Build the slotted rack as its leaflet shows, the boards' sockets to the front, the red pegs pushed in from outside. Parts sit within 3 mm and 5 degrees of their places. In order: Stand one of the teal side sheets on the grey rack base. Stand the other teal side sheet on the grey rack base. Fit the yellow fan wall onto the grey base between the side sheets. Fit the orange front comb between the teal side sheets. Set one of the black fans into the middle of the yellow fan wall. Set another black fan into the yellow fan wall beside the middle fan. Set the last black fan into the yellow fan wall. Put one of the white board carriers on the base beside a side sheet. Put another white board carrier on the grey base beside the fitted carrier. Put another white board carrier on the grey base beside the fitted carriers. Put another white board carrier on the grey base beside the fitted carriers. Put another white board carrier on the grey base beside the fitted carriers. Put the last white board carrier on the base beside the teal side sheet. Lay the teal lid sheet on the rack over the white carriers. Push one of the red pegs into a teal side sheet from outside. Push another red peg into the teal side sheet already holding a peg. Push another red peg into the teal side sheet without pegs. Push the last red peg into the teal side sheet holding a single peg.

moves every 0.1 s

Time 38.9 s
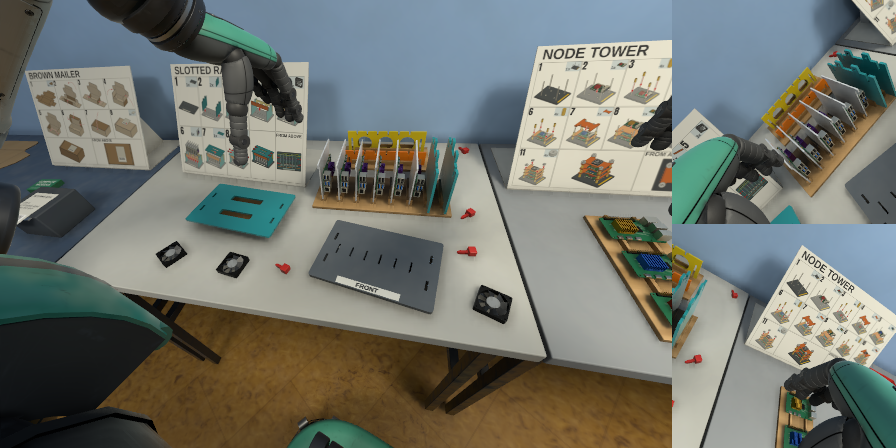C547 R573542302500600500546500589096t515488623i521606624m504606625r487607622l472604602e614524220 L471539330500600501455501411096t515512623i521394624m504394625r488393622l472396602e391539297 E528537

hold
hold
Li501500500r500511501l500502501
Li502500500m501500500r500542494l502524507
Li502500500m502500500r502563467l506554496
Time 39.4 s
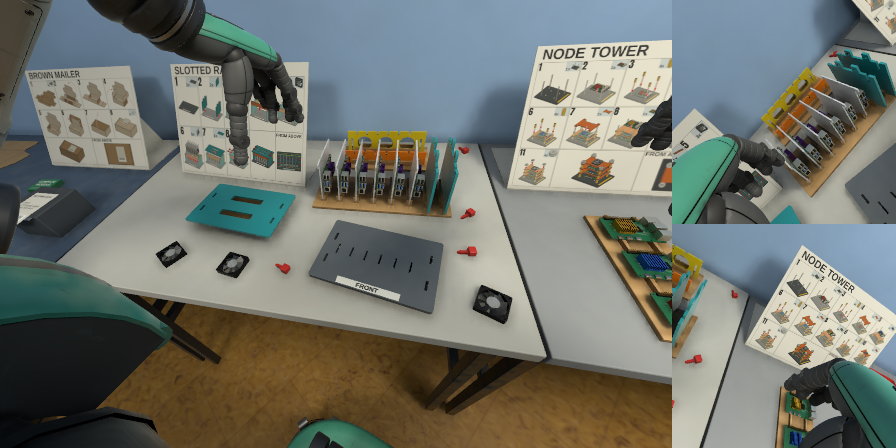C547 R572542302500600500546500589096t515488623i521606624m504606625r487607622l472604602e614524220 L471539330500600501455501411096t515512623i523395624m505394625r487425619l473413608e391539297 E528537

Lr503549448l507560468
Lr502521458l504536455
Ll501510466
Ll500500487
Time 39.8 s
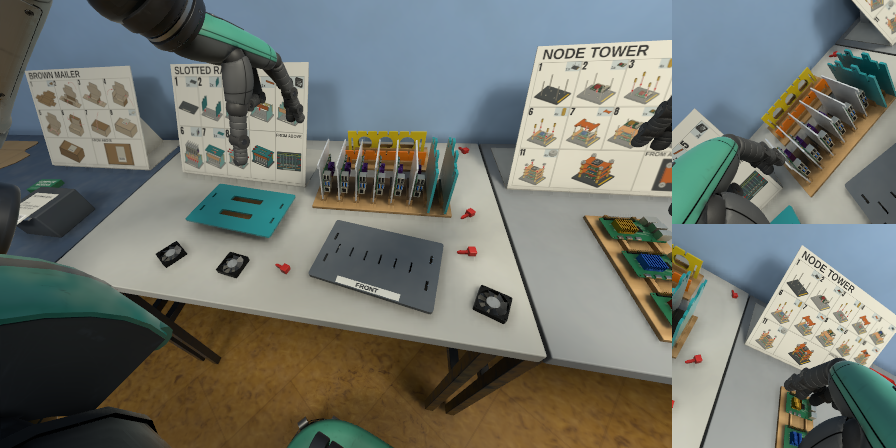C547 R572542302500600500546500589096t515488623i521606624m504606625r487607622l472604602e614524220 L471539330500600501455501411096t515512623i523394624m506394625r490461570l478462564e391539297 E528537

Li500502501r500499495l501499494
L506501503500503500500t500494501i500509501m500506500r500499496
L515504507501507500500t500489501i500514501m500512500
R500500500 L530509514502514501500t500488501i501512500m500512500
